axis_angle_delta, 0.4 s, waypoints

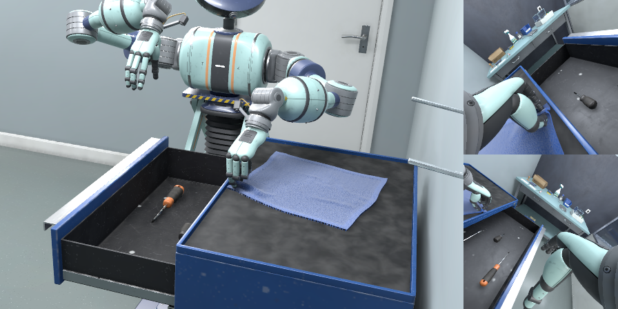R 516 -89 342, 0 0 -100, 100 0 0, 96, tips 15 -12 123, 21 106 124, 4 106 125, -13 107 122. L 716 243 176, 1 1 -100, -98 21 -1, 0, tips 16 -36 122, 16 -59 123, 6 -43 71, -10 -41 63. Camera 1979 574 779, -89 -25 -38, -29 96 6

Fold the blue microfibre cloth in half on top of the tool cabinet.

right position: 0.0 0.0 0.0
left position: -0.7 0.1 -0.2; rotation: -0.16 0.74 0.65 0.1; gripper: 0.0; thumb: 0.0 -0.7 -0.2; index: 0.0 0.7 -0.1; middle: 0.0 0.0 -0.5; ring: 0.0 0.0 -0.4
